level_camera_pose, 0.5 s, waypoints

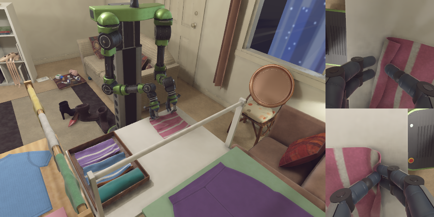R -20 985 1214, -1 100 2, -57 -2 82, 0, tips 0 -7 146, 12 4 148, -12 5 148. L 108 972 1289, -4 100 5, 61 7 -79, 14, tips 0 16 146, 12 -14 146, -12 -14 146. Base. Camera 1004, 3 59 80, 100 -5 0
R495746553499600502443498582000t500500500i500500500m500500500 L527743572496600505561507421014t500500500i500500500m500500500 B500500500

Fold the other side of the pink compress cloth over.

Rt500511495i500490496m500492497 L531740571488598516560520422030t500508500i500492500m500492500 B501500500
